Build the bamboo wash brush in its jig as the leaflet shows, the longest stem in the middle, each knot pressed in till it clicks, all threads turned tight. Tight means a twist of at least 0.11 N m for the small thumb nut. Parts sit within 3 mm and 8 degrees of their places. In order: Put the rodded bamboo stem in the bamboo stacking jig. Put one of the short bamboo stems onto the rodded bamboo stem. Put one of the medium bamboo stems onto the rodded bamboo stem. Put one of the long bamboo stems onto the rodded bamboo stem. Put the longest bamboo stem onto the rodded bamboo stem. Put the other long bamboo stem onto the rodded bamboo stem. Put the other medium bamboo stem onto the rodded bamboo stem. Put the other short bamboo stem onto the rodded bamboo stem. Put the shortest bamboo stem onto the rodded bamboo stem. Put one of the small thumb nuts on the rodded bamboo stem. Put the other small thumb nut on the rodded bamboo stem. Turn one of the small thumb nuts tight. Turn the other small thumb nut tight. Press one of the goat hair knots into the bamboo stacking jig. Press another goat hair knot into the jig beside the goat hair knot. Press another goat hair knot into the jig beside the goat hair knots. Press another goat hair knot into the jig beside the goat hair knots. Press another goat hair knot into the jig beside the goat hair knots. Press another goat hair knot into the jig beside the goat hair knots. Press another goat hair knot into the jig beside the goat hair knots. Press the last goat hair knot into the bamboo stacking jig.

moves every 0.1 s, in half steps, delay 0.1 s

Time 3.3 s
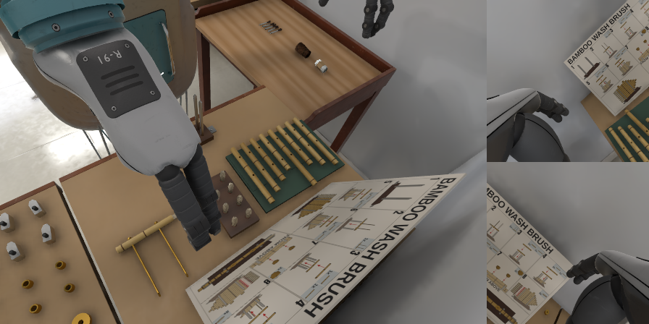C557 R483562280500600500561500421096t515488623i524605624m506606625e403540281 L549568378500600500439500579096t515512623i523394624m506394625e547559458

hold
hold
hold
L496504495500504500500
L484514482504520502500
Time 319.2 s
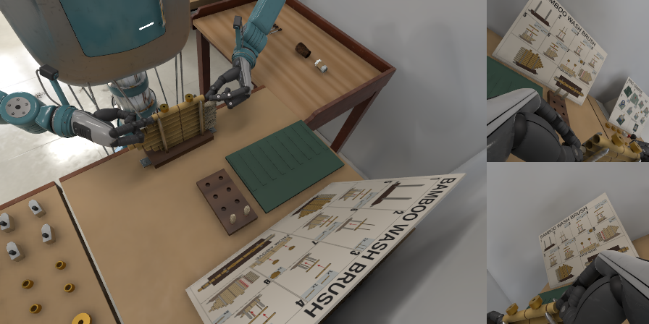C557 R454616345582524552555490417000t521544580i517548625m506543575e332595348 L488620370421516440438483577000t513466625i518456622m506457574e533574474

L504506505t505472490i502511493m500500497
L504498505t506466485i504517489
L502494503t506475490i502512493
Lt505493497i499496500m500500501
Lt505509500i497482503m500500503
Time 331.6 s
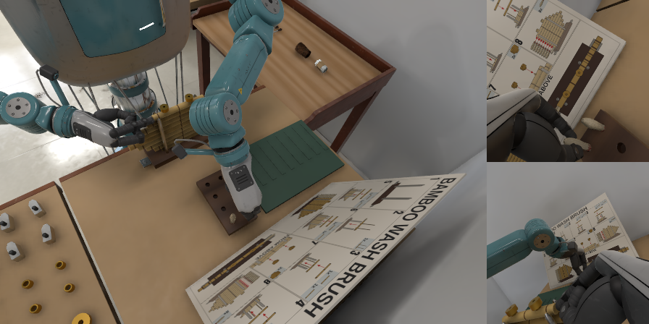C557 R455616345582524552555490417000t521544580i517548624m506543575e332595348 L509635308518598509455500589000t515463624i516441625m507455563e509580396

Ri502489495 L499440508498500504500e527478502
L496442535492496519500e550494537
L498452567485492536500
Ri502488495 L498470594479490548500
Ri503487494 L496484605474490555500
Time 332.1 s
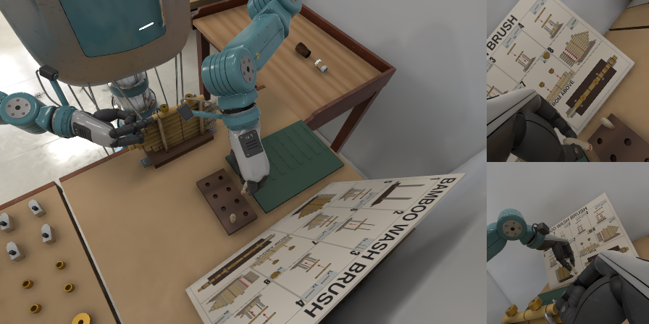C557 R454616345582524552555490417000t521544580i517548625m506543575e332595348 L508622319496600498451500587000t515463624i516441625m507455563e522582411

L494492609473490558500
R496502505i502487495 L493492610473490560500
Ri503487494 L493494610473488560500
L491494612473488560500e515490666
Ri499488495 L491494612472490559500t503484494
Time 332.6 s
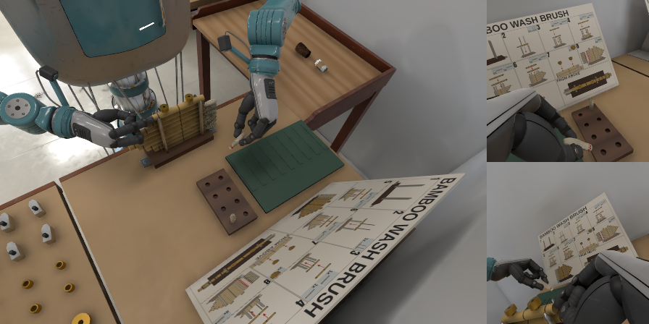C557 R454616345582524552555490417000t521544580i517548624m506543575e332595348 L504619347449581471444494582000t515463624i516441625m507455563e530587453

Ri503486494 L492496606473490558500
Ri503487495 L489498586479492548500
Ri502488495 L489500566482492539500
L486502555484496535500
Ri502489496 L489506548486494531500e530430517
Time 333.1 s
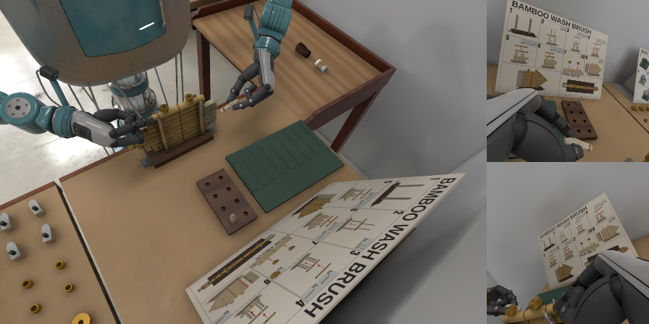C557 R454616345582524552555490417000t521544580i517547624m506543575e332595348 L499617368425546453442487581000t515463624i516441625m507455563e530574480

Ri502490496 L495508534488492524500e537434492
L488510524490494523500e525462484
L481508522491496522500e512484489
L478510521491498522500
L473508508492498516500
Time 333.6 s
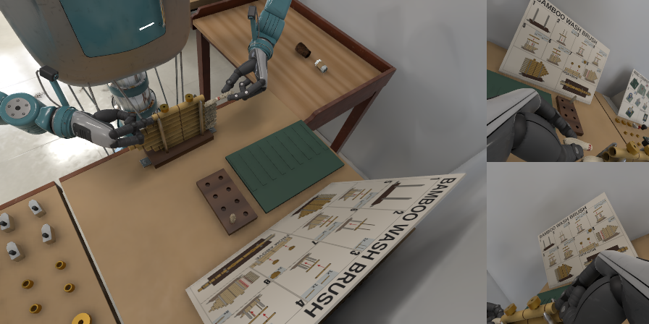C557 R454616345582524552555490417000t521544580i518548625m506543575e332595348 L496618375420525445441483579000t515463624i516441625m507455563e536565478

L464504492496500508500
L470500487
Ri500490496
L497500500500500500500t504485495
hold
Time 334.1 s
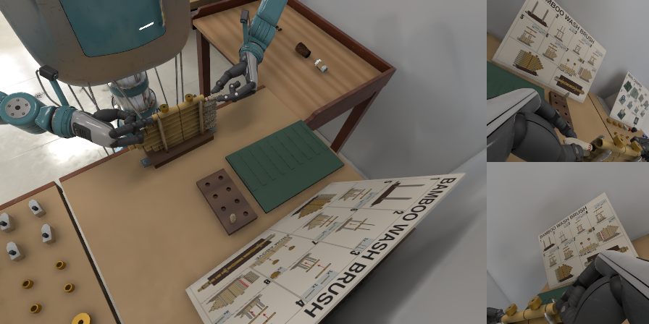C557 R454616345582524552555490417000t521544580i517547624m506543575e332595348 L491619373419521445441482579000t515463624i516441625m507455563e534570477

Lt503484494i502517494
L497500500500496500500t504475489i504524489
L496500501500492500500t504474488i505526488
L493500500t504473488
Ri501491496 L490500497
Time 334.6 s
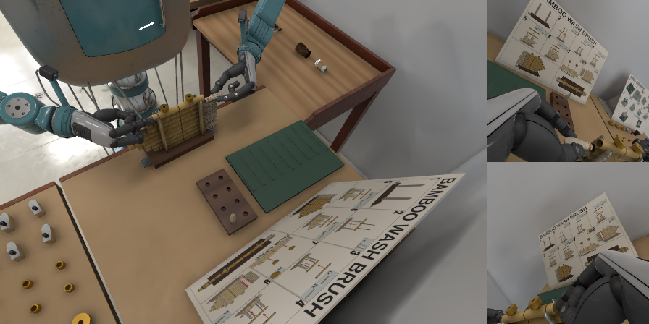C557 R454616345582524552555490417000t521544580i517547624m506543575e332595348 L490619373421521442439482577000t516463624i516442625m507455563e533572478

L490500493i505527487
L487500492
Ri502490495 L489500496
Ri501490496
Ri501491496
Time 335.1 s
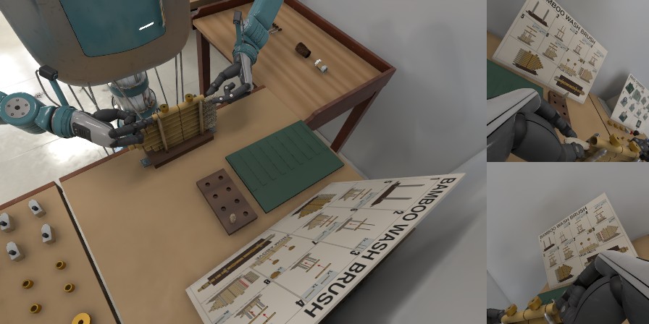C557 R454616345582524552555490417000t521544580i517548625m506543575e332595348 L488619371421521442438482577000t516463624i517442625m507455563e531574478

hold
Ri501490496
Ri501491497 L497498500t503471486i505530485
Ri501491496 L494498495
R500500507i502489496 L490500493t504470486
R503500508i501490496 L487500492
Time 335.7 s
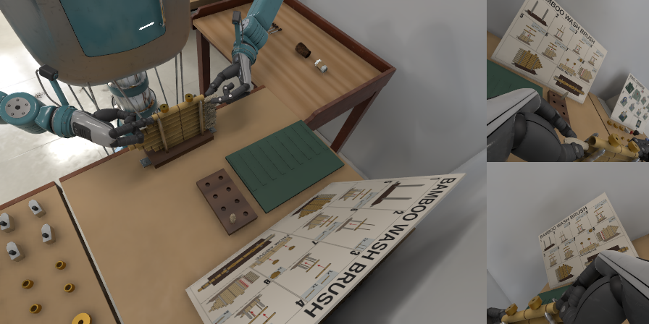C557 R454616345582524552555490417000t521544580i517547624m506543575e332595348 L487619370421521442438482577000t516463624i516442625m507455563e531576478

R503500510i501490496 L484498492
R504500512i501491496 L482500489
R505500514 L480500490
Lt504470486
R501500512 L489500496
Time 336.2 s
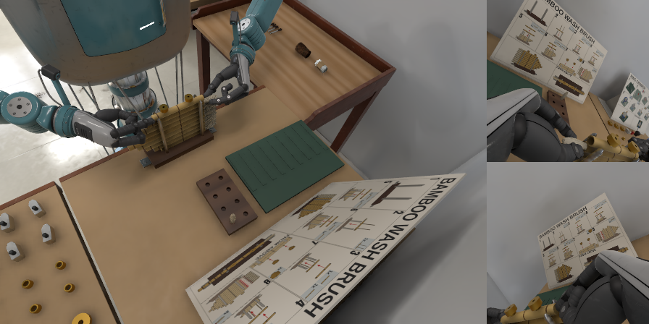C557 R455616345582525551554490417000t521544580i517546624m506543575e332595348 L487619369422521441438482576000t515463624i516442625m507455563e530576478

R497500510 L496500501
R496500508 L501502504
R495500506 L506502508e497498510
L506500508e499496508
R495500504 L506500505
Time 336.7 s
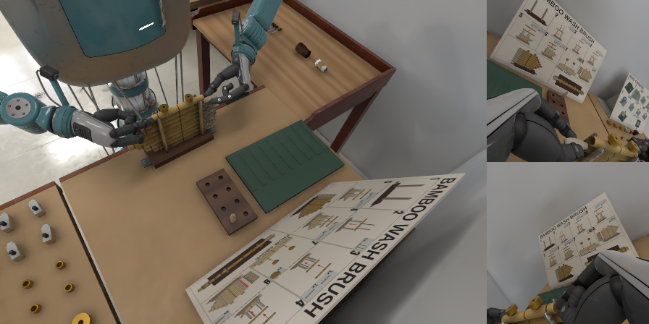C557 R454616345582524552555490417000t521544580i517549625m506543575e332595348 L487619370421520442439482577000t516463624i516442625m507455563e530576479

hold
hold
R498500501i501493497
Ri499503501 Lt502473487i505527486
Ri499504502 Lt501487495i502513495
Ri499504502 Lt500501500i499500500
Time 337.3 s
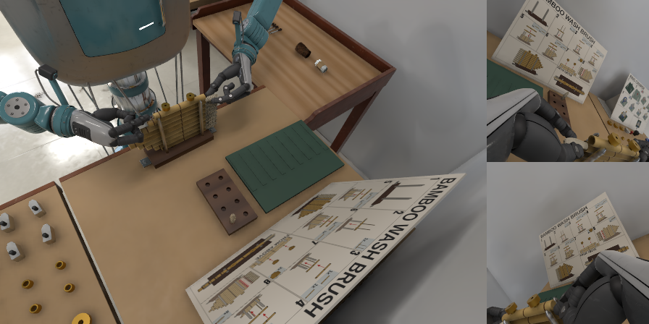C557 R454616345582524552556490417000t521544580i518541622m506543575e331595349 L488619371421521442438482577000t516463624i516441625m507455563e530576479

Ri499506502 Li500499500
Ri499506502 Lt500501500i500499500
Ri499505502 Lt500502500i500499500
Lt500504500i500497500
Ri499506502 Lt500507500i500495499m500501505
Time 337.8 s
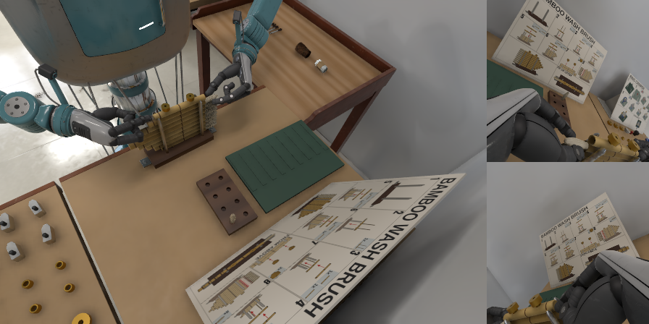C557 R454616345582524552555490417000t521544580i517546624m506543575e331595348 L488619371421521442439482577005t515466624i516438626m507455563e530576479

Ri499504501 Li500496499m500501504
Li500499500m500501508
hold
Ri499504501 L514498509m500499504
L533494520500500497500m500500502
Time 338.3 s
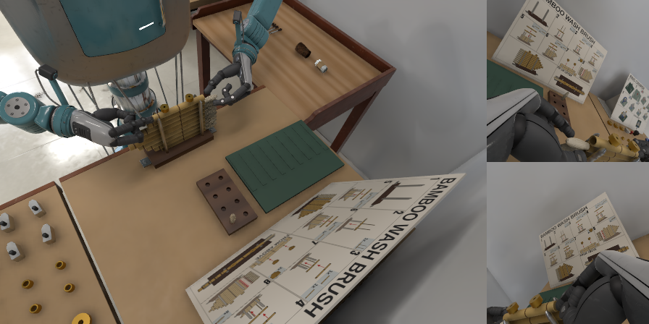C557 R454616345582524552555490417000t521544580i517547624m506543575e331595348 L489619372421521442439482577011t515472624i516435625m507457571e531574479

Ri500503501 L538492514502500493500m500500502
Ri500502501 L526494495506502491500
L509494478506504488500m500500502e486522505
L505496474505504486500e462552519
L515498484506504485500e451558524
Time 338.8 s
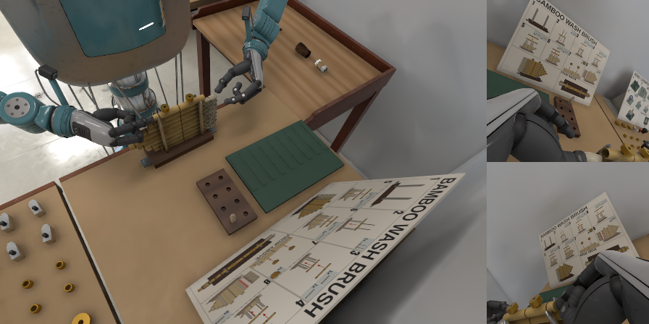C557 R454616345582524552555490417000t521544580i517549625m506543575e331595348 L494617370422530445439485578011t515472624i516435625m507457574e529575481

Ri499500500 L522500486509502486500
L522498473512504479500i499500500
Ri500499500 L532498436520508460500
L541498402528510441500
L542500386532512433500
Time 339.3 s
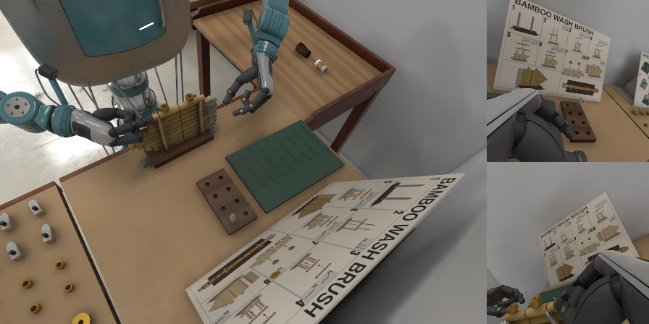C557 R454616345582524552555490417000t521544580i517548625m506543575e331595348 L502618358433560457440491580011t516472624i515435626m507457574e524589471

L529502386534512432500
Ri500499500 L511506384534512435500
L492512383532512436500
L478518381530512440500
L471522384530512443500
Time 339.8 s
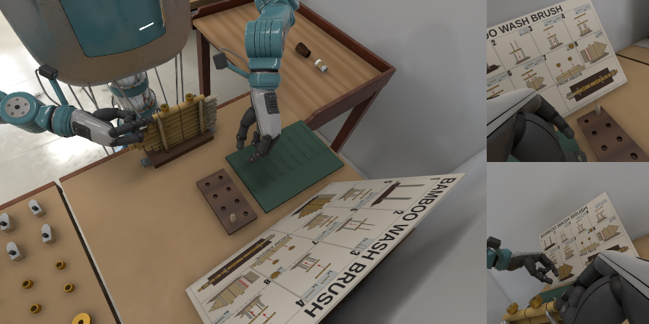C557 R454616345582524552555490417000t521544580i517547624m506543575e331595348 L507622327476596487447498585011t516472624i515435626m507457574e522591424

L466524385528512444500
Ri500501500 L468524394525512446500
Ri499502501 L473520418520510457500e425448394
Ri500502501 L482514446513506470500e446454431
L494510475505504486500
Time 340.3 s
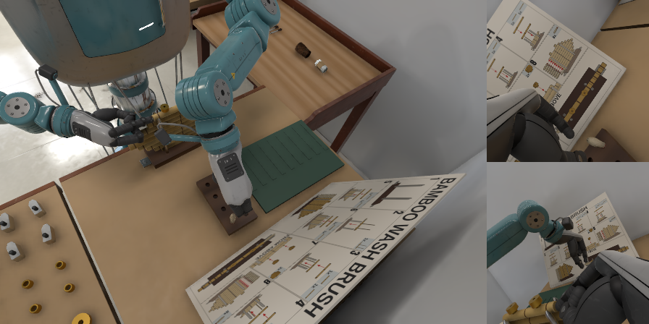C557 R454616345582524552555490417000t521544580i517548625m506543575e331595348 L502627303517598509454500589011t516472624i515435626m507457574e504578391

hold
hold
L501502502500500500500
L500502500
hold
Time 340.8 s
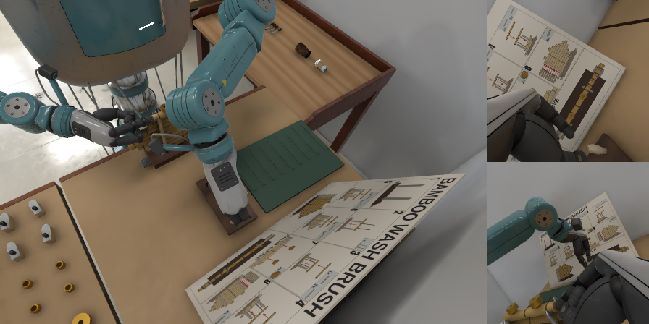C557 R454616345582524552555490417000t521544580i518548624m506543575e331595349 L502627302519598509455500589011t516472624i515435626m507457574e503577390

hold
Ri499501500
hold
hold
hold
Ri500502501 L501526502e500500500
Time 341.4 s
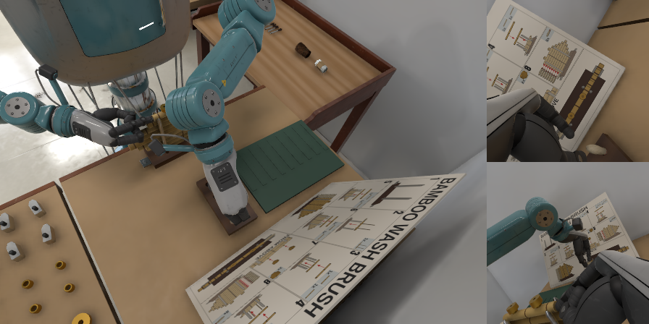C557 R454616345582524552556490417000t521544580i517546624m506543575e331595348 L502628302519598509455500589011t516472624i515435626m507457574e503577390

L501548502e497500500
L501552502e495500496
L500540500e495498496
L500522500e498498497
hold
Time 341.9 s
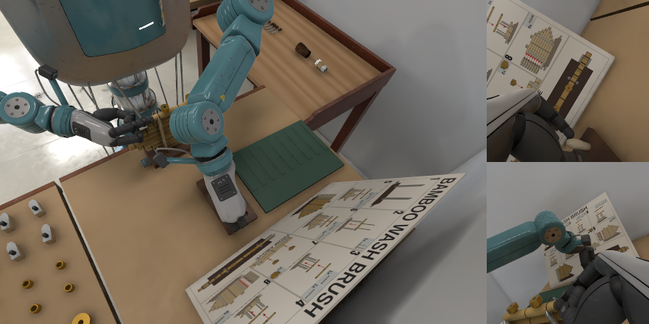C557 R454616345582524552555490417000t521544580i518548625m506543575e331595349 L502638303519598509455500589011t516472624i515435626m507457574e502577389

Ri499501500 L500500500
Lt500498500i501503500
Lt500496500i501506500
Ri499502501
Ri499502501 Lt499496500i500506500
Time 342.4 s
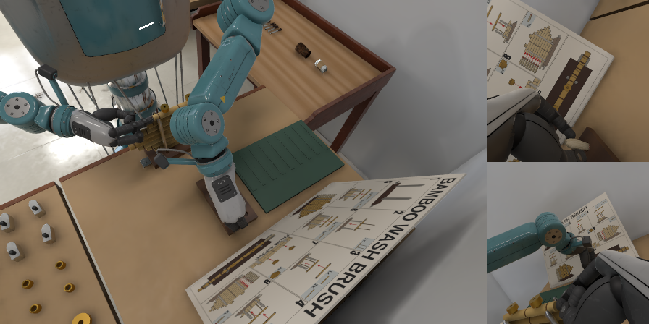C557 R454616345582524552555490417000t521544580i517548625m506543575e331595349 L502638303519598509455500589006t516469624i516439626m507457574e502577389

Lt499497500i500506500
Ri500499500 Lt500496500i501506500
Lt501498499i501504498
Lt501491497i502510496m500500498
Ri500499500 Lt502485495i503515494m500500497
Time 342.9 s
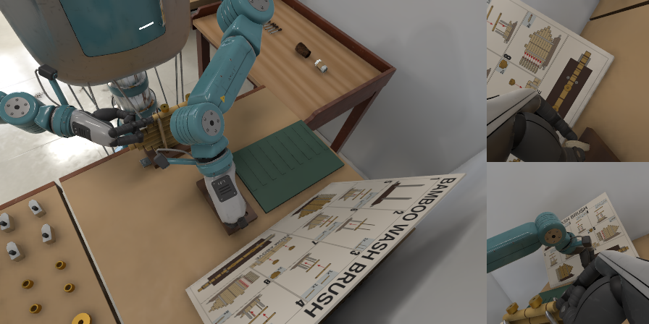C557 R454616345582524552555490417000t521544580i517548625m506543575e331595349 L502638303519598509455500589002t515467624i516444625m507457574e502577389

Lt502483495i503515494m500500497
Lt502483495i502516494m500500497
Lm500500497
Li501516493m500500497
Lm500500497
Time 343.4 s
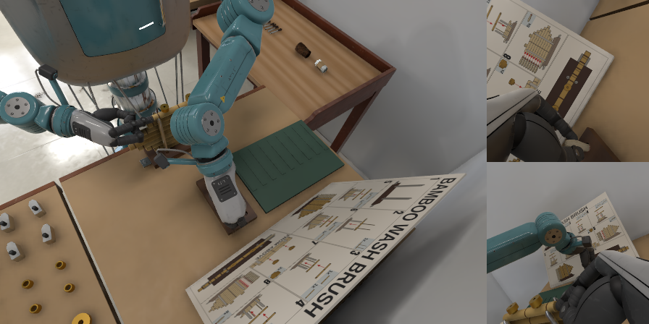C557 R454616345582524552555490417000t521544580i517547624m506543575e331595349 L502638303519598509455500589000t515466624i516444626m507457569e502577389

hold
L500498500m500500497
L500486500e508488497
L500470500i503516494m500500497e515482496
L501450502e522480499
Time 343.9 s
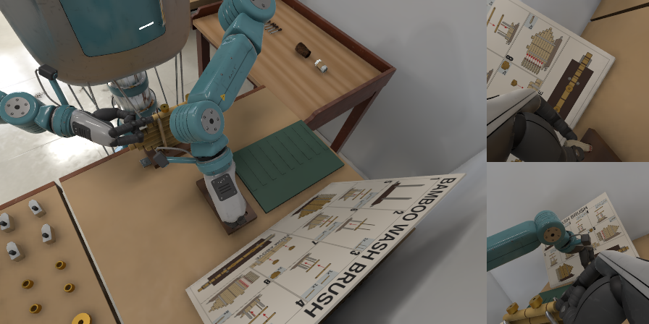C557 R454616345582524552555490417000t521544580i517547624m506543575e331595349 L502635303519598509455500589001t515466624i516444625m507456565e504575389

L500438507499500506500e533482508
L502440539491496522500t503484494m500499499
L505452574483492538500
L509468598478490547500
L509480608475490554500
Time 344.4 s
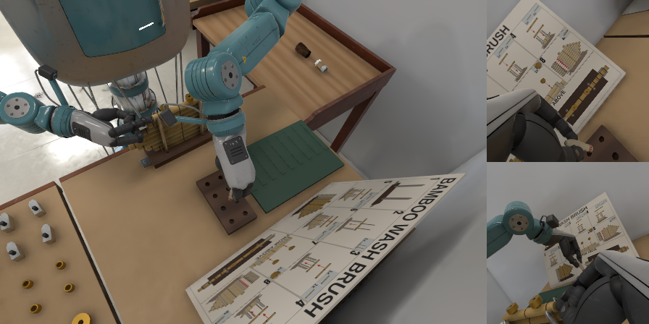C557 R454616345582524552556490417000t521544580i517547624m506543575e331595348 L502621316496600498451500587001t515465624i517444626m507455563e522578405

L508486614475490556500
L506488615473490558500e555522664
L506488615473490558500
L505490614474490559500
L504490615474490559500
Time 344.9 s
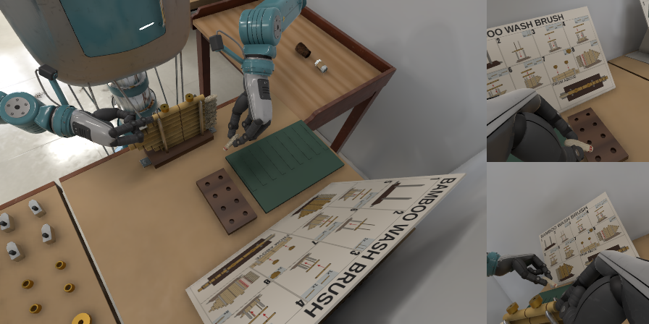C557 R454616345582524552556490417000t521544580i517547624m506543575e331595348 L501617345450581471444495583001t515465624i517444626m507455563e534582449

L504492615473488558500
L500494613472488559500
L492500606473490560500t504485495
L482510583473490558500
L475518556476488551500
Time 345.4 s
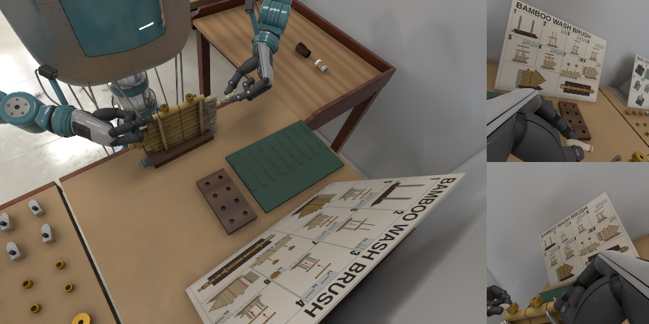C557 R454616345582524552556490417000t521544580i517547624m506543575e331595348 L498614372422537449441486580001t516465624i517444626m507455563e534566480

L467514522485492534500
L462506496494498515500
L474504489
hold
hold
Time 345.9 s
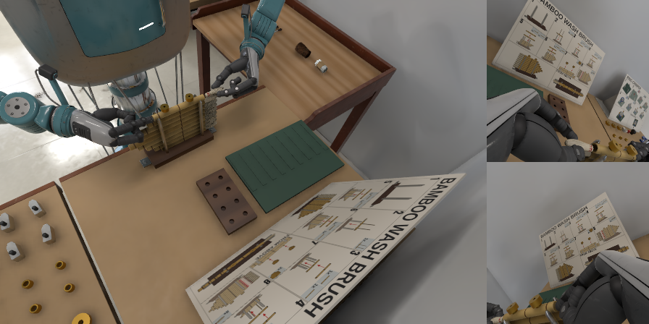C557 R454616345582524552556490417000t521544580i517547624m506543575e331595348 L491616373420521444441483579001t516465624i517444626m507455563e533570480

L500500500
hold
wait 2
L497500500500496500500t503482493i503520491
L496498498500494500500t504475489i505526487
L493500498500494500500t504474489i505527487
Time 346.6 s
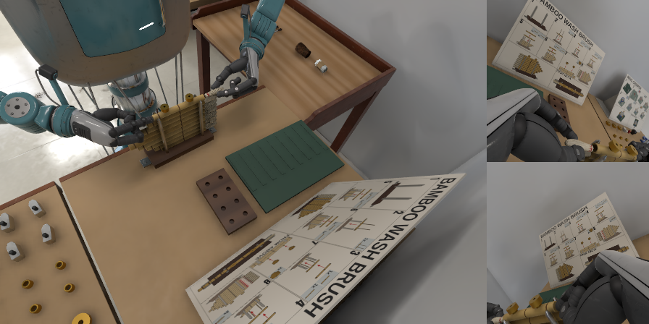C557 R454616345582524552556490417000t521544580i517547624m506543575e331595348 L491616373421521443439483578001t516465624i517444625m507455563e531572481

L494500495t504473489i505527487
L490500493500500500500
L488500491
hold
L497500500
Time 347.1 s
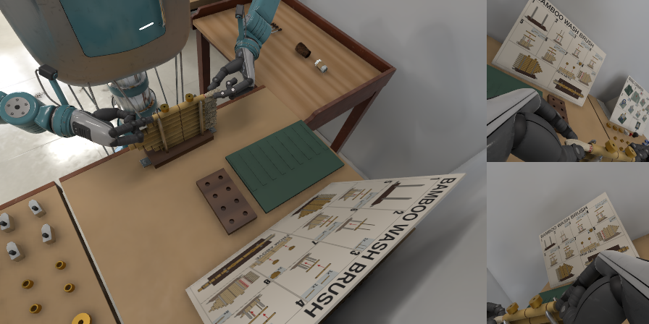C557 R454616345582524552556490417000t521544580i517547624m506543575e331595348 L489615371421521442438483577000t516465624i516444626m507455563e526578483

hold
hold
L495500496t504472488i506530485
L492500493t504471487i506531484
R502500503 L490500493i506531483
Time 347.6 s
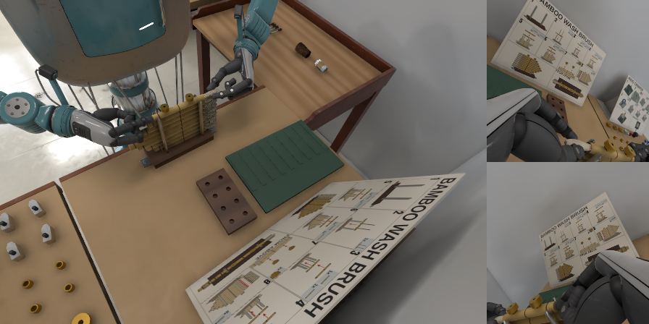C557 R454616345582524552556490417000t521544580i517547624m506543575e331595348 L488616370421521442438483577000t516465624i516444626m507455563e523581484

R506500505 L487500492t504471486
R509500508i500502501 L484500489
R511500512 L482500489
R512500513 Lt503471486
Ri499506502
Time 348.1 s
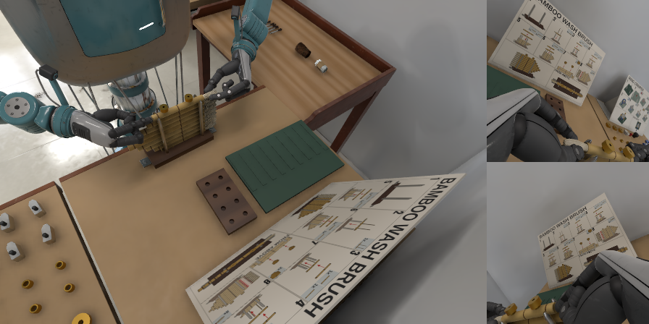C557 R454616344582525551555490417000t521544580i518544623m506543575e331595348 L487615369422521441438483576000t515465623i516444625m507455563e516587486

R507498512 L490502497
R503498510 L498502504
R502500506 L504502505
R502500503i499505501 L509502508e545458486
R501500502i499504501 L509502508e536464488
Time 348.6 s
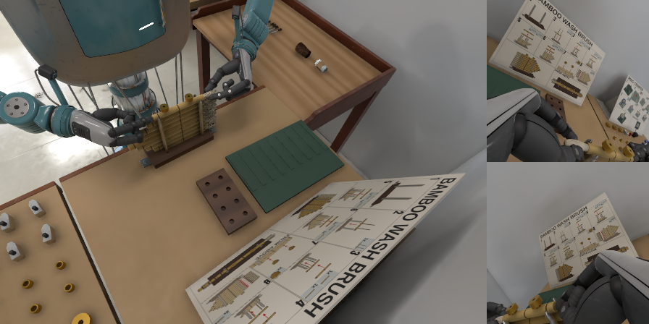C557 R454616345582524552555490417000t521544580i517548625m506543575e331595348 L488615370422521442438483577000t515465623i516444626m507455563e523581484

Ri499505501 Le516482495
Ri499507502
Ri500501501
Ri500499500 Lt502477491i504524489
Ri500496499 Lt500492498i501508497
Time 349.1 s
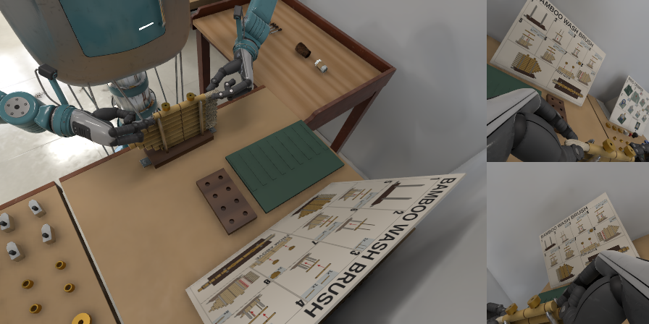C557 R454616345582524552555490417000t521544580i516554626m506543575e331595348 L488616371422521441438483577000t516465623i516444626m507455563e524580484

Ri501495498 Lt500501500i500499500
Ri501494498 Lt500501500i500499500
Ri501493498 Lt500502500i500499500
Ri500495498 Lt500502499i500499499
Ri501495498 Lt500505500i499494499m500500502
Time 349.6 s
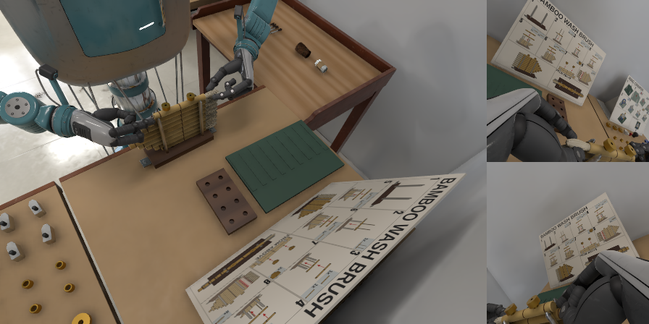C557 R454616345582524552555490417000t521544580i517550625m506543575e331595348 L489616371421521442438483577004t515468623i516441626m507455563e525579484

Li499492499m500501505
Lt500503501i499494500m500501504
Ri500495499 Li500498501m499501507
L501498502
Ri501495498 L516494511i500501500m500500505
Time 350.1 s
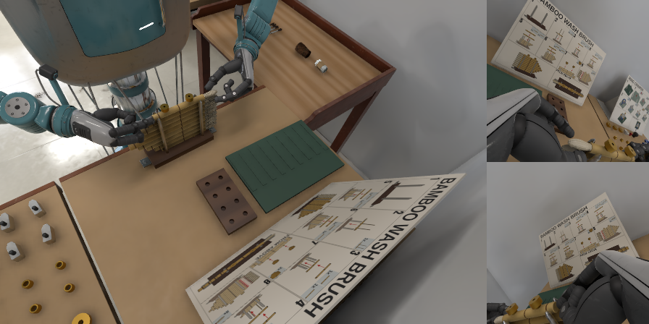C557 R454616345582524552555490417000t521544580i517550625m506543575e331595348 L489616371421521442438483577012t515472624i516434626m506457571e525579484

R497500500 L535490524
R487492492i501495498 L550484533
R474484485i501494498 L555478536t500503500i500497500
R462478473i500497499 L558472534t500508500i500492500
R454476465i500499500 L558468531t500508500i500492500
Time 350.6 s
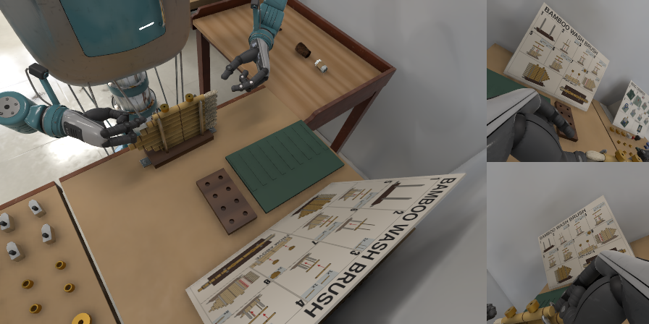C557 R449613342582524552555490417000t521544580i518545623m506543575e327591348 L501611379422521442438483577016t515475624i516431626m507457574e535559484

R444474459i500501501 L552470526
R440472457i500502501 L541476522m500500501
R446474461i500502501 L522488513
R458478467 L508496504
R476488481
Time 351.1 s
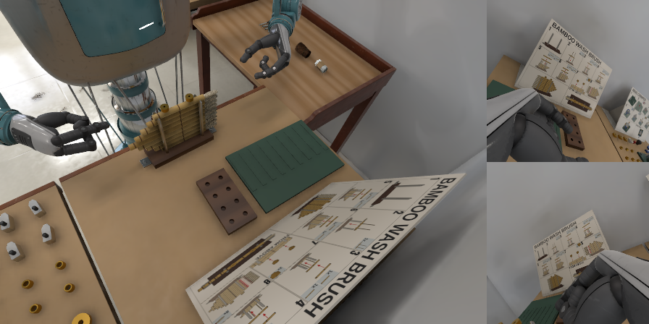C557 R435606331582524552556490417000t521544580i518547624m506543575e317580349 L510606384421521442438483577024t515480624i516426626m507457574e535550487

hold
hold
hold
hold
hold
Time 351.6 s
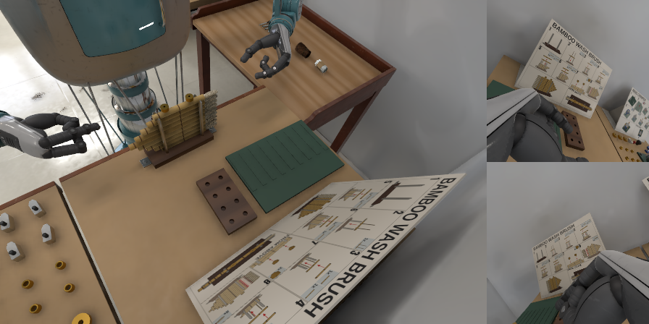C557 R434606330582524552556490417000t521544580i518547624m506543575e317580350 L510606384421521442438483577024t515480624i516426626m507457574e535550487

hold
hold
hold
hold
